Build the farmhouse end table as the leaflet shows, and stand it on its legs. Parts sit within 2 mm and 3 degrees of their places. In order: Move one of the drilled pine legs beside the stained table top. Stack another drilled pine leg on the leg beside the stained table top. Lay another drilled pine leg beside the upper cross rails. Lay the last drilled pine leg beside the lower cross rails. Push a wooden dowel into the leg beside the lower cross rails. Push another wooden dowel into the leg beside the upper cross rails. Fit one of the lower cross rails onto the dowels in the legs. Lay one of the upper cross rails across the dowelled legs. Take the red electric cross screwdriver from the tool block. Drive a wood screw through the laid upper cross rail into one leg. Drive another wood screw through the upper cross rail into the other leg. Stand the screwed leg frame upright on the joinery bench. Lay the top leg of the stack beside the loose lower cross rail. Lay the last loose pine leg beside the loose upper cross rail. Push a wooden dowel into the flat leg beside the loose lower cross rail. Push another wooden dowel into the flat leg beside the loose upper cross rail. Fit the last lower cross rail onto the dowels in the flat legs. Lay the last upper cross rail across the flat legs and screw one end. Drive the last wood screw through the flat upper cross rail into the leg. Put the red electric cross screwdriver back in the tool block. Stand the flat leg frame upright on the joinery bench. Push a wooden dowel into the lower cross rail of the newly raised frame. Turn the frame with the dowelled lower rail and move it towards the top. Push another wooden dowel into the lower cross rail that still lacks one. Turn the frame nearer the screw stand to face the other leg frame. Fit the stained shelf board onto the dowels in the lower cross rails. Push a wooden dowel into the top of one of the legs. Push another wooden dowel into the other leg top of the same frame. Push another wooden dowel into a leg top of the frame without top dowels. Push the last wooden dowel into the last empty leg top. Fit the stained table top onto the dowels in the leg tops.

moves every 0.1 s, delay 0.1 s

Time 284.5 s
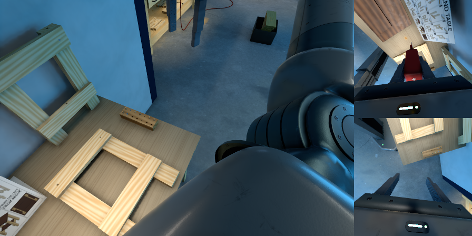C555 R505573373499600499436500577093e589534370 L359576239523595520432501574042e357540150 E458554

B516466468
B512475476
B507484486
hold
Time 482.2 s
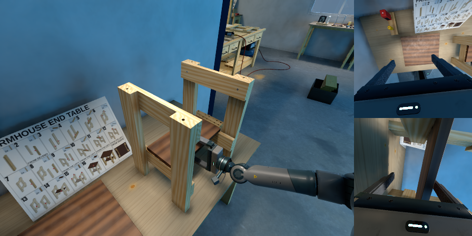C538 R507653388423509563493400505128e627613307 L374555294500600500566500575128e343520222 E482537

R461499456501493500500
R473504469501495500500
R483509481500496500500
R492512490
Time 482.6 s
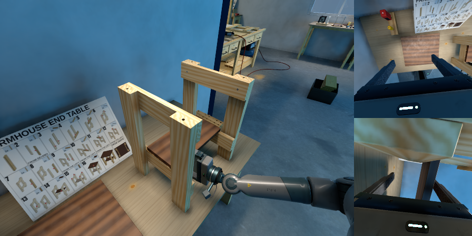C538 R496653375419508558493400504128e624617307 L374555294500600500566500575128e343520223 E482537

R497513495
R499512497
R500512499
R501511499
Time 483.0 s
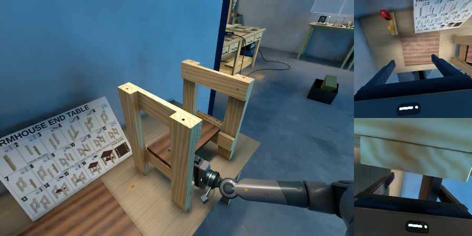C538 R494657373418508556493400504128e623620306 L374555294500600500566500575128e343520223 E482537

R501514499
R502515499
R502515499
R503515499
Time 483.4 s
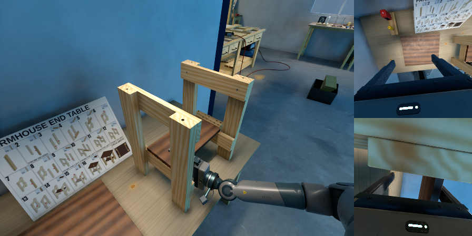C538 R494658374417505556495400503128e622621306 L374555295500600500566500575128e343520223 E482537

hold
hold
hold
R503509498
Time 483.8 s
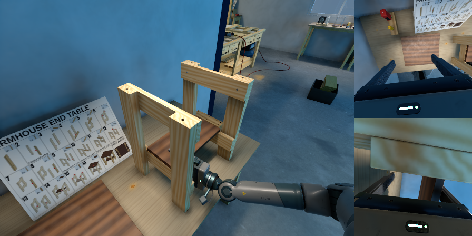C538 R493658374417504556496400502128e621622307 L374555295500600500566500575128e343520224 E482537

R503503498
R504494498
R505485498
R511482496
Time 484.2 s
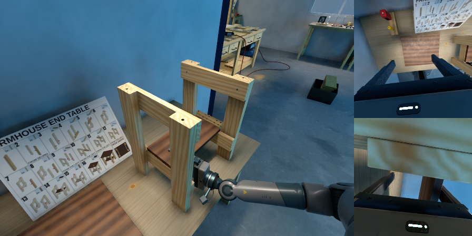C538 R494657373418508556494400504128e623620306 L374555295500600500566500575128e343520223 E482537

R520482493
R534489487
R548493483
R560496478e540463479
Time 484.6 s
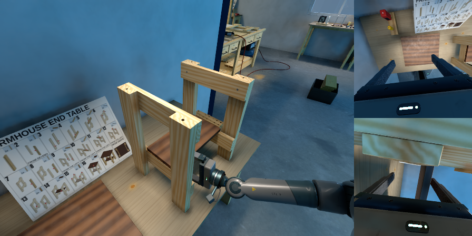C538 R503653370418509556493400505128e631613303 L374555294500600500566500575128e343520223 E482537

R566496476e541455479
R565496476
R560495478
R555494482
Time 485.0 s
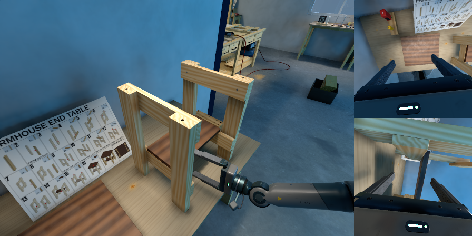C538 R522652364418509556493400505128e643600296 L374555295500600500566500575128e342520223 E482537

R553492484
R556489486
R559485486
R554476487
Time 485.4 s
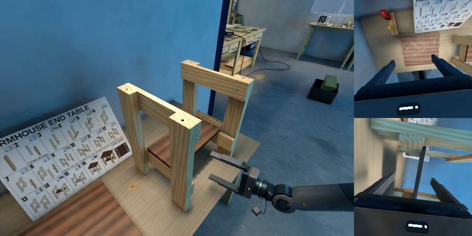C538 R540649359418509556493400505128e651586292 L374555295500600500566500575128e342520223 E482537

R545464489
R529450493
R516439496
R506428498
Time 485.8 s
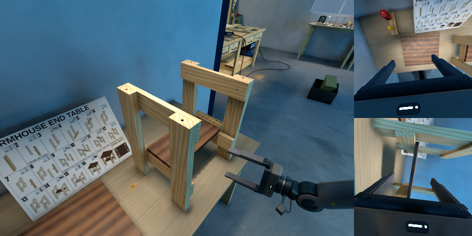C538 R551636357418509556493400505128e656568287 L374555295500600500566500575128e342520223 E482537

R502420499
R500415498
R500413498
R499413498
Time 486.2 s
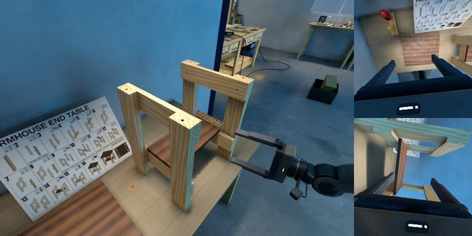C538 R552611357418509556492400505128e658548282 L374555295500600500566500575128e342520223 E482537

R499415498e500442467
R499422498e497449469
R500432498
R500448498501501501500
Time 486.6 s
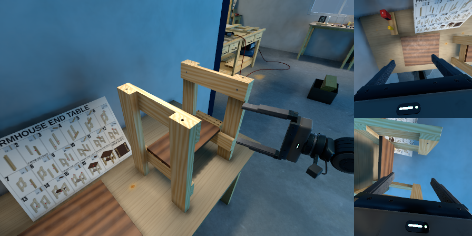C538 R552586357418509556492400505128e657530272 L374555295500600500566500575128e342520223 E482537

R500464498
R500479499
R500489499
hold
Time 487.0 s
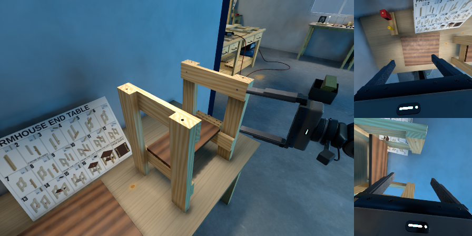C538 R551577357418508557493400504128e656524268 L374555295500600500566500575128e342520223 E482537

hold
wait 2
R500498499 L500498498
R501494499e500494502 L500494498e500496500
R501488499e500488502 L500488499e500489501
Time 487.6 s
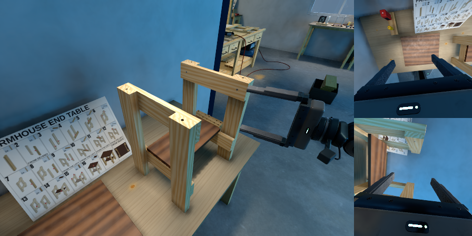C538 R551577357418508557493400504128e656524268 L374555295500600500566500575128e342520223 E482537

R501480499e500480502 L500480499e500481501
R500473498e500474500 L500473499e500475501
R500466498e499469498 L500466498e501470502
R500466498e499469499 L500466498e501470501
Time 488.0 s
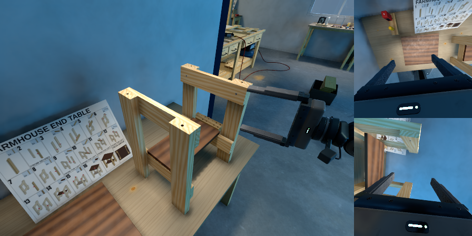C538 R552576357418508557493400504128e656523268 L374554295500600500566500575128e342520223 E482537

R500467499e500471499 L500468498e501471501
R500471499e500474501 L500472499e500473501
R500472499e500474501 L500472499e500473501
R500473499e501475501 L500473499e500473501
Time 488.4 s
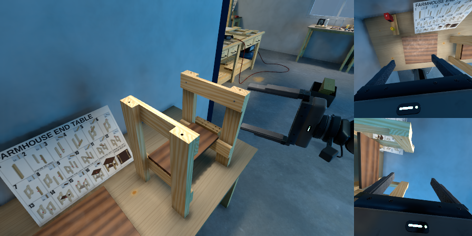C538 R551575357418508557493400504128e656523267 L374553295500600500566500575128e343520223 E482537

R500472499e500474501 L500471499e500472501
R500472499e501474501 L500472499e500473501
R500471498e500473501 L500471499e500472501
R500471498e500473501 L500472499e500472501
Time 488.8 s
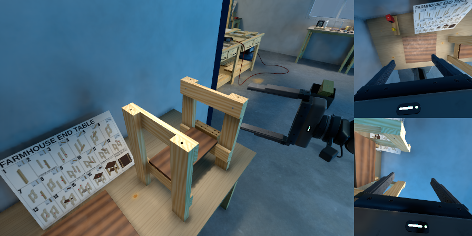C538 R551575357418508557493400504128e656523267 L373553295500600500566500575128e343520223 E482537

R500472499e501474501 L500473499e500473500
R500473499e501475501 L500473498e500473500
R500473499e500475501 L500473498e500473500
R500474499e500475501 L500474498e500474500
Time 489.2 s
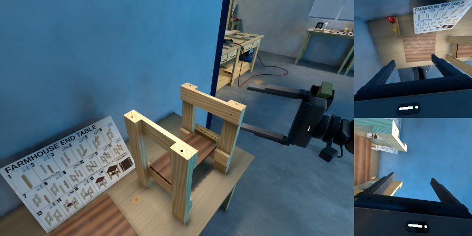C538 R551575357418508557493400504128e656523267 L373553295500600500566500575128e343519223 E482537

R500474498e500476501 L500475499e500475501
R500475498e501476501 L500475499e499475501
R500476498e501477502 L500476499e499475501
R500480499e502480504 L501480498e498477500
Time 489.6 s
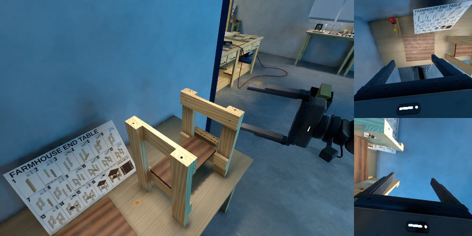C538 R551576357418508557493400504128e656523267 L373553295500600500566500575128e343520223 E482537

R500486499 L501486498e499484500
hold
hold
hold
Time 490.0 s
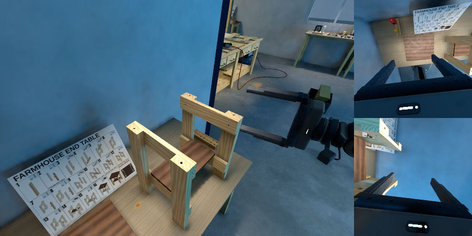C538 R551577357418508557493400504128e656524268 L374555295500600500566500575128e342520223 E482537

hold
B502498500
B508493500
R501499499 B516487500
B525480500
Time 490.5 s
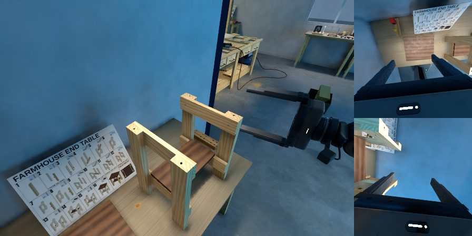C538 R551577357418508557493400504128e657524271 L374555295500600500566500575128e343520226 E482537

B532473500
B539467500
B545463500
B549460500
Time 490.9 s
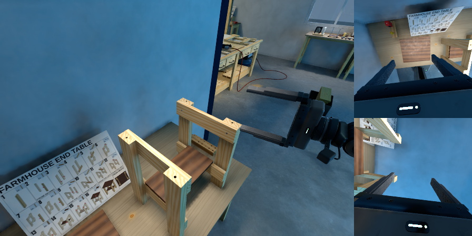C538 R552577357418508557493400504128e658524272 L374555295500600500566500575128e344520227 E482537

B552457500
B553455500
B554455500
B553456500
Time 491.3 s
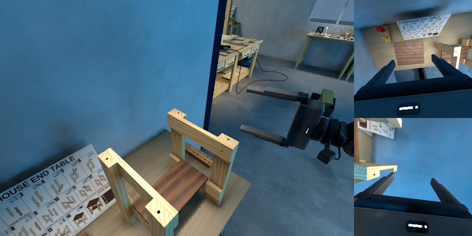C538 R551577357418508557493400504128e658524271 L374555295500600500566500575128e344520226 E482537

B552457500
B548460500
B544464500
B538469500
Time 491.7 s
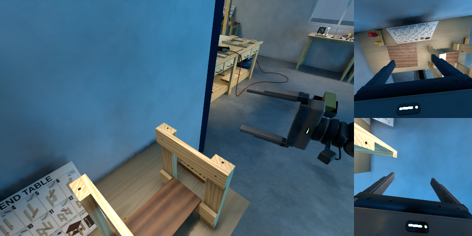C538 R551577356418508557493400504128e657524269 L374555294500600500566501575128e343520224 E482537

B531474500
B523480500
B515487500
B508494500
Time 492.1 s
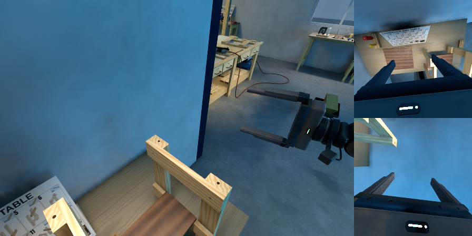C538 R551577356418508557493400504128e656523267 L374555294500600499566501575128e342520221 E482537

hold
hold
hold
hold
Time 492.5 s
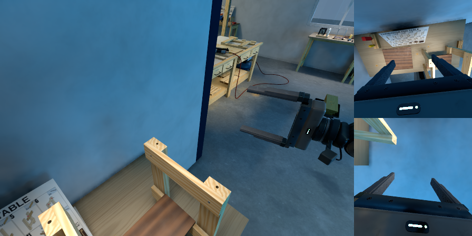C538 R551577356418508557493400504128e656524268 L374555294500600500566500575128e342520223 E482537

L501500502
hold
hold
hold
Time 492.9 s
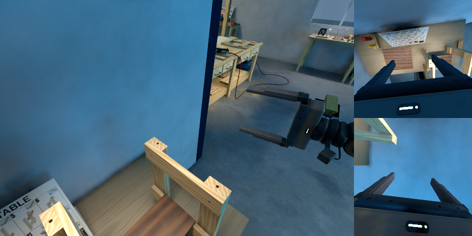C538 R551577357418508557493400504128e656524268 L374555295500600500566500575128e342520223 E482537

hold
hold
hold
hold
